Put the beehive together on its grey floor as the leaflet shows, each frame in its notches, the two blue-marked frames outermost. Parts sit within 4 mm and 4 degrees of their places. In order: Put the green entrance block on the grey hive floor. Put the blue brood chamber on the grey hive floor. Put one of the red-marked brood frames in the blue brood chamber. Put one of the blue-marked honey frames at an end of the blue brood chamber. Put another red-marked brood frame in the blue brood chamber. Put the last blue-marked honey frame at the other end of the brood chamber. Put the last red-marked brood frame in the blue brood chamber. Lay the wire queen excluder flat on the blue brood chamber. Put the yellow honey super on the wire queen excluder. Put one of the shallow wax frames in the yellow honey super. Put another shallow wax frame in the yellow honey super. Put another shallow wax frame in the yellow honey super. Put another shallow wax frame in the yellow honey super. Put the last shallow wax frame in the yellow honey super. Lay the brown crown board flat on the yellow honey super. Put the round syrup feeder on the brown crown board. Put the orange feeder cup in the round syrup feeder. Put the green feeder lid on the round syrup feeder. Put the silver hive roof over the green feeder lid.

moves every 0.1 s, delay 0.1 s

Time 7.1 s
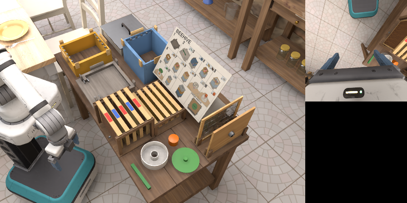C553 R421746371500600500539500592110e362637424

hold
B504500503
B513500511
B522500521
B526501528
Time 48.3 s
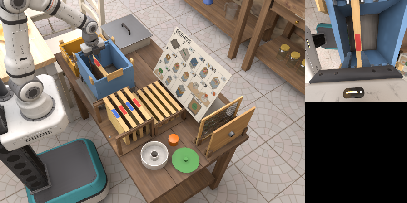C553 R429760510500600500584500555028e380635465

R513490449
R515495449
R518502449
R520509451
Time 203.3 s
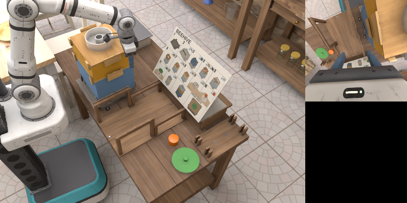C553 R477734483500600501468499595068e395638458

R535533465
R534534465
R534535466
R533536466
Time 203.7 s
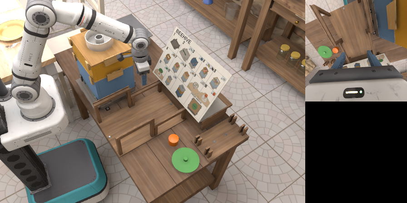C553 R491747468500600501468499595068e409644456

R533537467
R532538467
R532539468
R531540469
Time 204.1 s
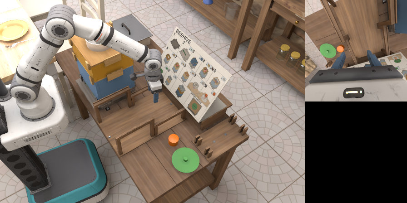C553 R504762454500600501468499595068e425654451

R529542471
R528544473499501499500
R527546474
R526548476
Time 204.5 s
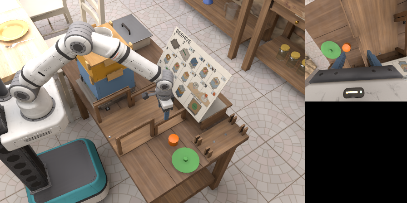C553 R516779441500600501469499595068e439667445

R524549479
R520546484
R516539488
R510526493
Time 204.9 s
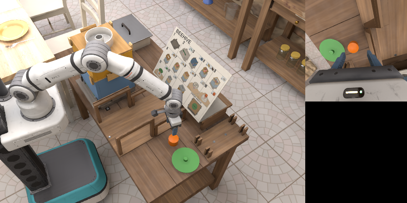C553 R525799432500600500469500595068e451684440

R505513497
hold
hold
R500500500
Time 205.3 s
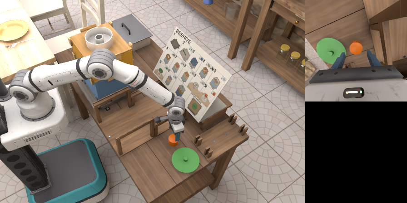C553 R528806430500600500469500595068e454691439

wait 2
R500505500
R499511500
R499520499
R499526499
